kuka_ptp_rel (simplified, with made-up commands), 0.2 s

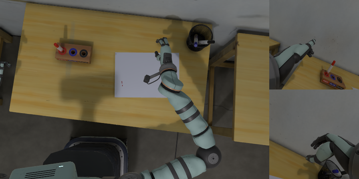R joints 49 81 -26 108 59 -52 81, 641 -327 207, 46 28 -85, 89 -20 42, 32, tips 12 17 104, 20 61 106, 5 61 105. L joints 17 66 1 134 48 -47 121, 527 232 211, 46 -81 -37, -88 -46 -8, 0, tips 54 -80 67, 20 -68 88, 4 -70 94. Torso joints 148. Base. Camera 362 -246 1398, 9 1 -100, 3 -100 0

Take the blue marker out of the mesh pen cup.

R: PTP_REL {A1 -4.06, A2 5.16, A3 0.81, A4 -2.07, A5 -3.56, A6 3.44, A7 -5.82}
R: GRIP(32.1)
